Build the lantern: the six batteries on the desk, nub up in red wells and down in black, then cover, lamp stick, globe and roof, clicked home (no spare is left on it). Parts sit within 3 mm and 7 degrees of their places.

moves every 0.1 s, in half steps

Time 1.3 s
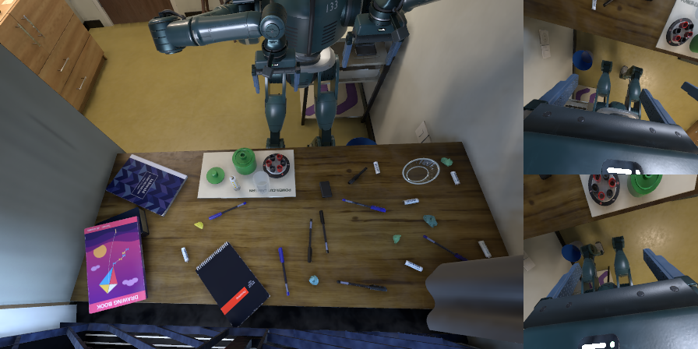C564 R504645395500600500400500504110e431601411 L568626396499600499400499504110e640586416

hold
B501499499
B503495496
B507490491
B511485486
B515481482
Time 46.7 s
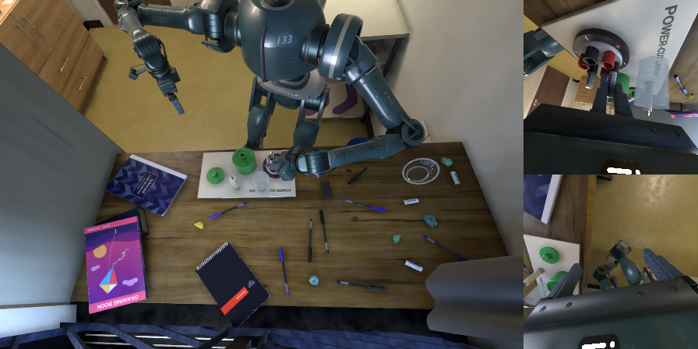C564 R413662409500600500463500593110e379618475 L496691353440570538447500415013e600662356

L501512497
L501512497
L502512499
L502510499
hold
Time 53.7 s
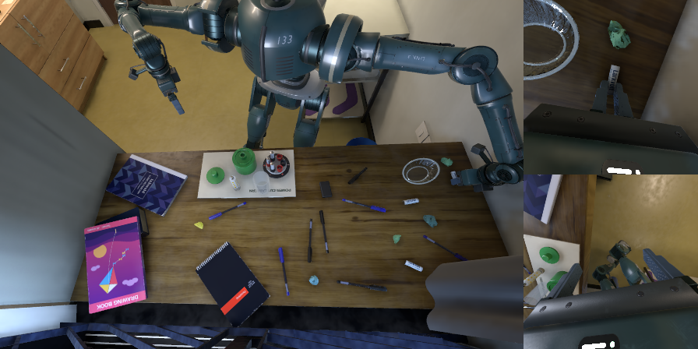C564 R413662409500600500463500593110e379618475 L658708332500597526600500501013e626616374

hold
L498498501
L496494500
L488482499498502501500
L477470499496506500500
L461458499491512500500
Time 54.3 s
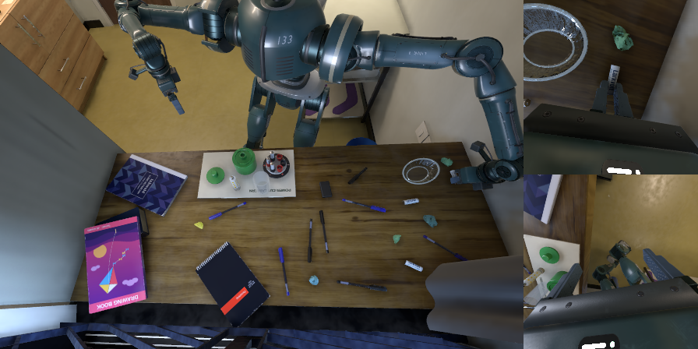C564 R413662409500600500463500593110e379618475 L655705332500597525600500499013e626612375

L445452500488520502500
L429456500481530503500
L415466498476538506500
L403478498473544508500
L397486499470548512500
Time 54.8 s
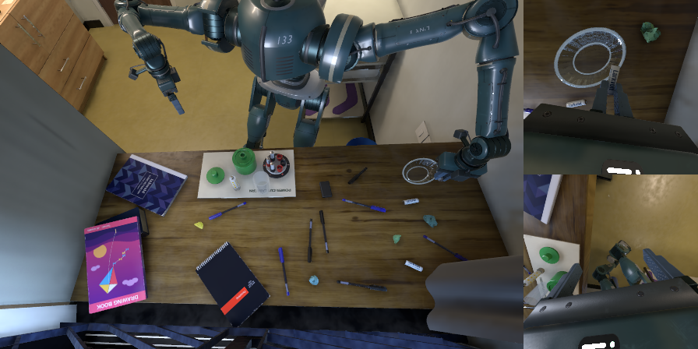C564 R413662409500600500463500593110e379618475 L633694332502600503594499467013e623593385

L394490498470550516500
L397490499471550518500
L399490498473550521500
L400490500476552522500
L399490502477552524500
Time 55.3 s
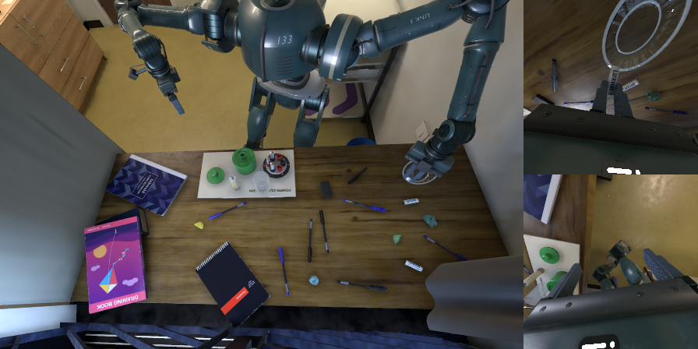C564 R413662409500600500463500593110e379618475 L610692331484597483573500432013e625590397

L399488502479552528500
L397488503482550530500
L398488505485550531500
L397488508486552533500
L398486509489552533500
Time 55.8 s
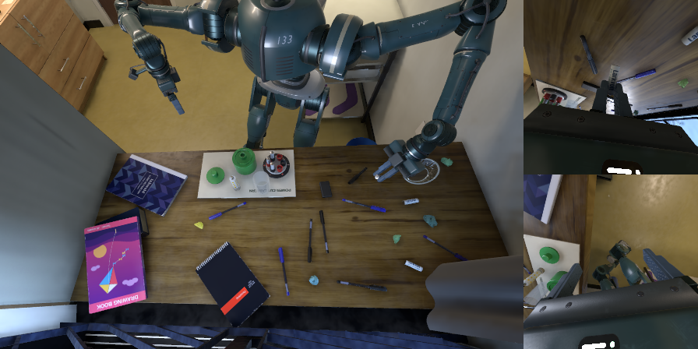C564 R413662409500600500463500593110e379618475 L581688333448584484531500405013e631601402

L401486510493552533500
L402486512496552534500
L403484514498552535500
L404484516500550534500
L404484516505550534500
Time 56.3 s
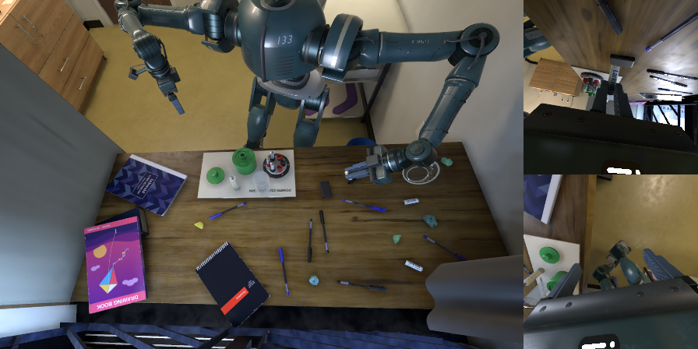C564 R413662409500600500463500593110e379618475 L555684336424564512485500401013e632616390

L404484516508550532500
L402484517511550533500
L403484518513550532500
L406486519516550530500
L411492521516546525500
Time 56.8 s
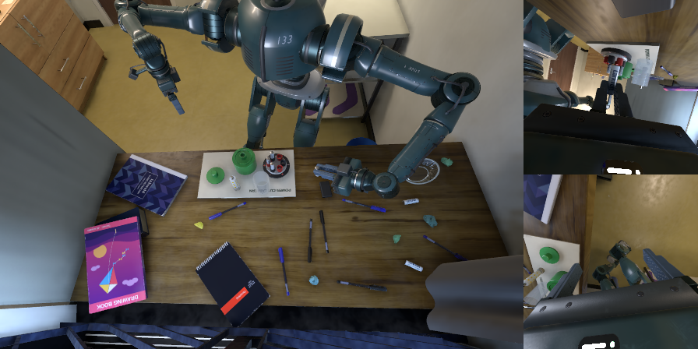C564 R413662409500600500463500593110e379618475 L530681341425539553442500418013e621631365

L426506524516538521500
L445516525513530516500e439538442
L466520521509520509500e458524464
L481516515505510504500
L493512508503504501500
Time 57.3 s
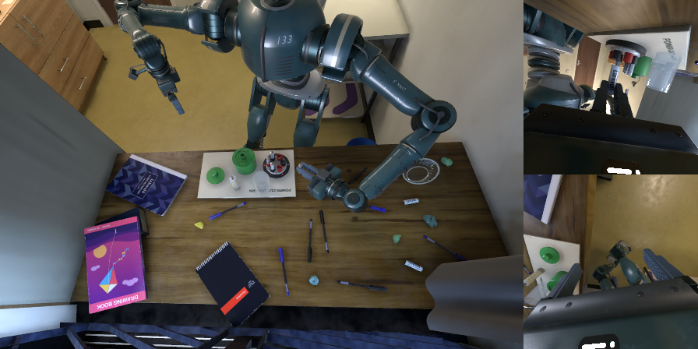C564 R413662409500600500463500593110e379618475 L520684346434526571427500432013e608640352

L497504504
hold
L500500500
hold
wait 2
L496500505
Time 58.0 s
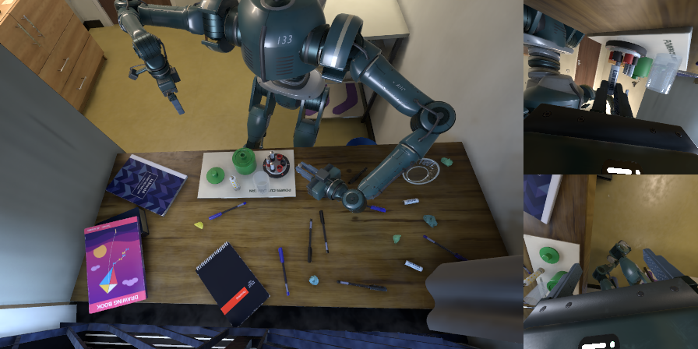C564 R413662409500600500463500593110e379618475 L519684346434526571427501432013e608640352

L491500509
L480500522
L469500535
L458500545498500501500
L453500548
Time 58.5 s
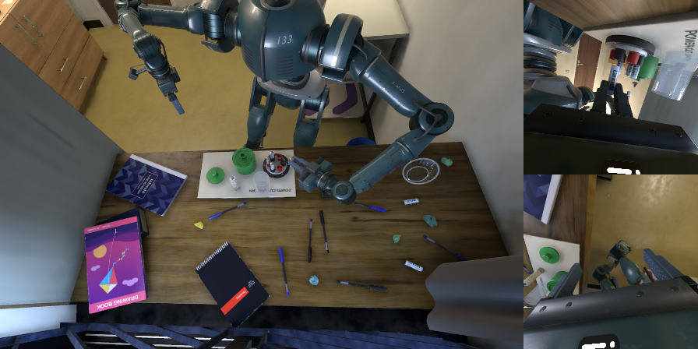C564 R413662409500600500463500593110e379618475 L512685354434527571427500432013e607641352

L455502547
L458504545
L466508539
L473508530
L484506517
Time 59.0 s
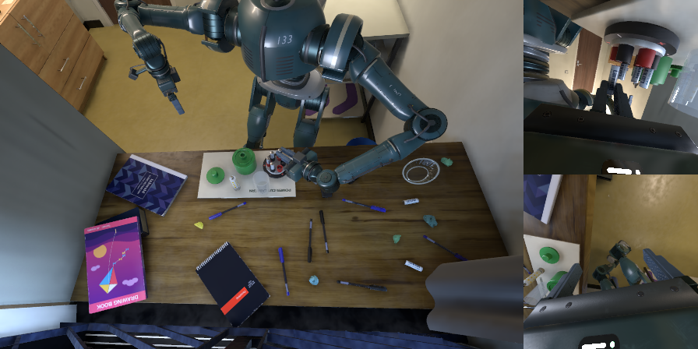C564 R413662409500600500463500593110e379618475 L503686364434526571427500432013e604644350

L493502508
hold
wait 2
L500502500
L499506498
L499510498
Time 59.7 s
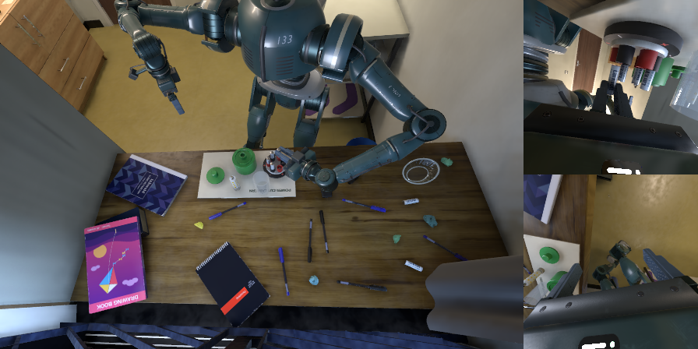C564 R413662409500600500463500593110e379618475 L502687364434526571427500432013e604645350

L500512500
L500512500
L500512500
L499512498
L499512498
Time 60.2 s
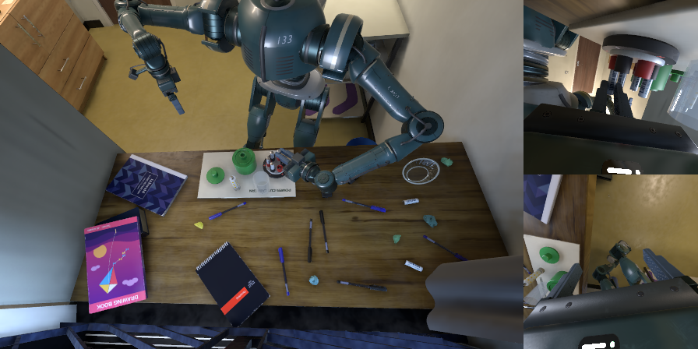C564 R413662409500600500463500593110e379618475 L502690364435526571427500432013e603646350

L499512498
L499512498
L499512498
L499510498
L499508498
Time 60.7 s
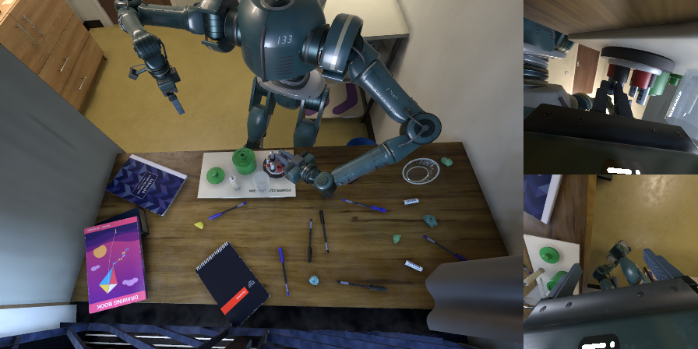C564 R413662409500600500463500593110e379618475 L502693365435526571427500432013e602647350

Le498496496
hold
hold
hold
L500500500500500500500
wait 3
L500500500500500500510
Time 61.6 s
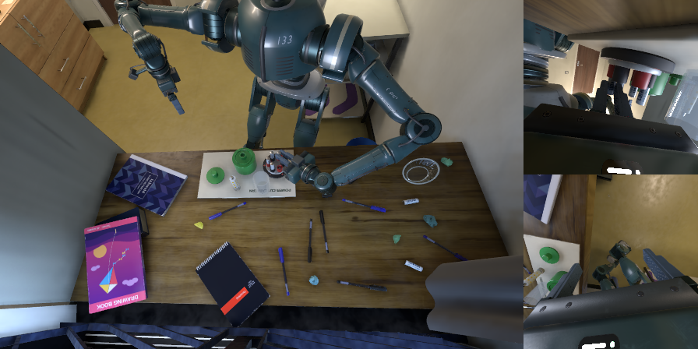C564 R413662409500600500463500593110e379618475 L502693364435526571426500432013e602647349

L500500500500500500508
hold
L500500500
hold
L503502496
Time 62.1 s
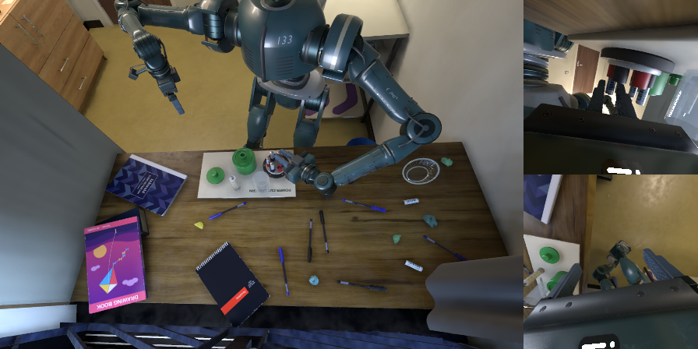C564 R413662409500600500463500593110e379618475 L502693364435526571427500432021e602647349

L505496493497500499500
L512484484496500497500
L519472476492498493500
L529466466486496487500
L541466453481496481500
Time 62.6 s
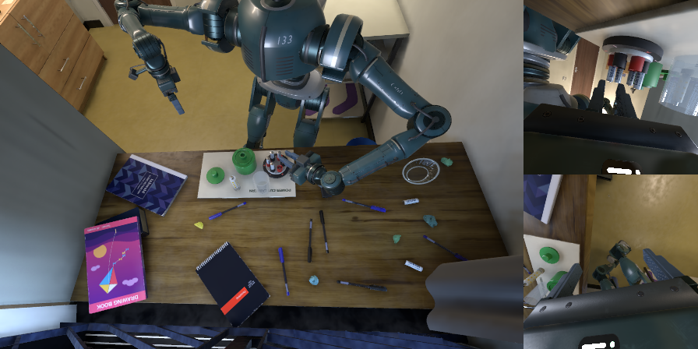C564 R413662409500600500463500593110e379618475 L507687358435536567428500431021e606642351

L554480437474494473500
L566498421469492469514
L577514411465492464500
L584522402464492463500
L586524399463492461500
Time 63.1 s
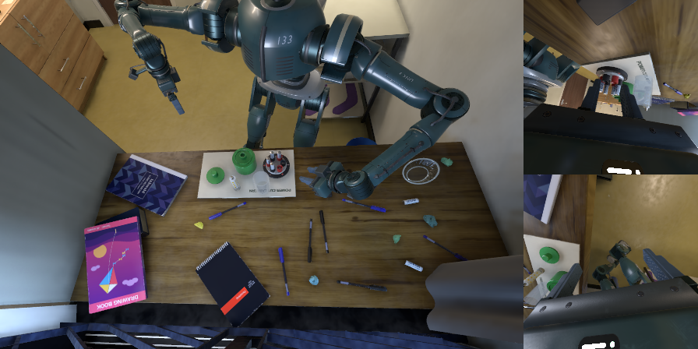C564 R413662409500600500463500593110e379618475 L526688337447570548433500426035e613633355

L586524399465492460500
L589524400465492460500
L589524400466492459500e497486495
L591522399466492457500e493486492
L589520400466492457500
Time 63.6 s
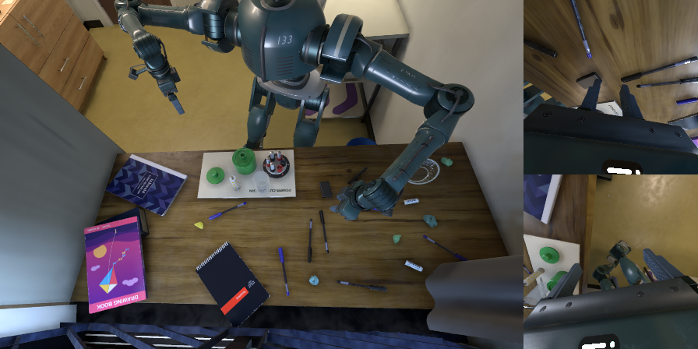C564 R413662409500600500463500593110e379618475 L549694311475595519439500421035e613630355

L592520400467492456500
L591518399469492455500
L591516399469492455500
L592516400469494455500
L589514404470494457500
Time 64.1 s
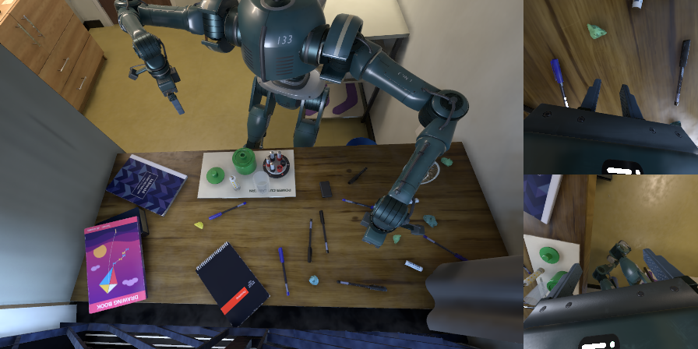C564 R413662409500600500463500593110e379618475 L574698285513599492446500416035e609630351

L587514412474494460500e471504475
L582516424478494464500e473502480
L575516437481496469500e478504485
L566516450485498476500
L555514463489498483500
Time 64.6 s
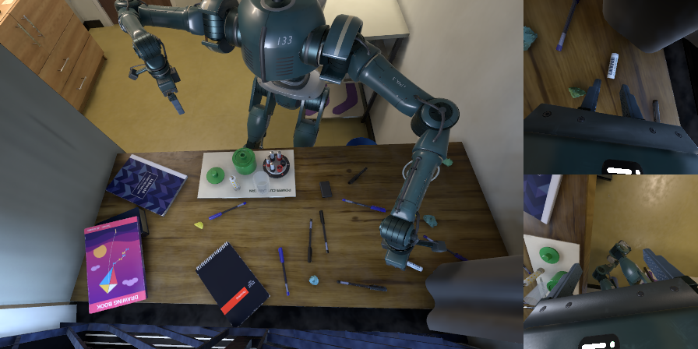C564 R413662409500600500463500593110e379619475 L592701269538590478450500413035e602632346

L540512476493500488500
L525508487496500493500
L511504494
hold
L499500498
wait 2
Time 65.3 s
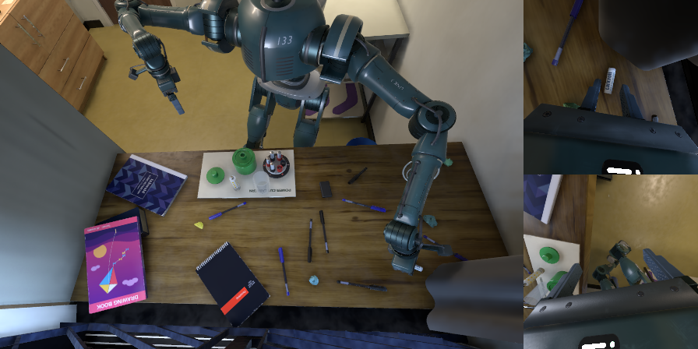C564 R413662409500600500463500593110e379618475 L598702265543587475450500413035e601633346

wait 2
L500502500
L501506502
L503512501
L504516503500498500500
L503518501
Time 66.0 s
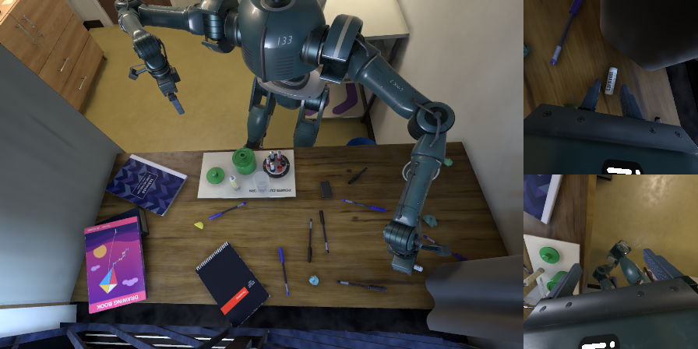C564 R413662409500600500463500593110e379618475 L599705266544587476451500413035e601634346

L501518502
L500512500
L500506500
hold
L502502499500500500465
hold
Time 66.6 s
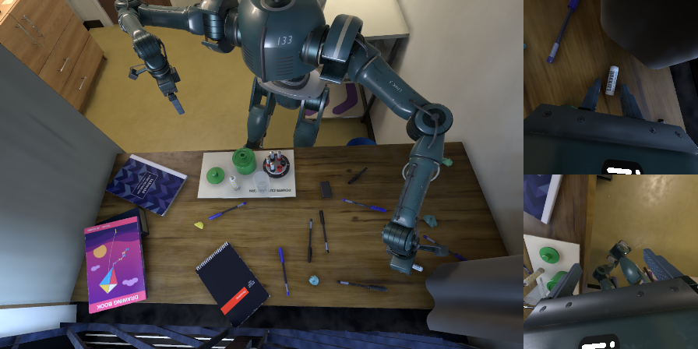C564 R413662409500600500463500593110e379618475 L599707266544587476451500413034e600635345

hold
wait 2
L501502502
hold
hold
L499500503
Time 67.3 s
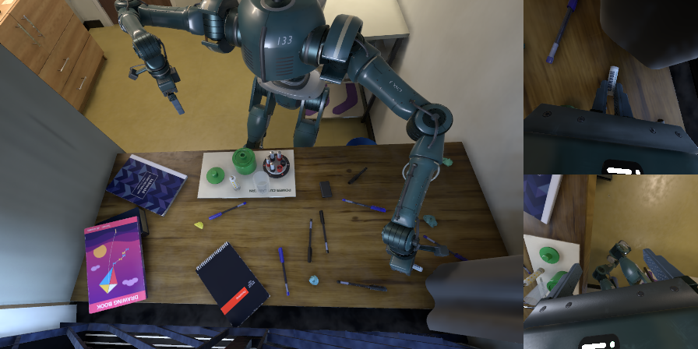C564 R413662409500600500463500593110e379618475 L599707266544587475451500413013e600635345

L494498506
L481490510501500502500
L464480517503502505500
L447470529507506512500
L434462538510508519500
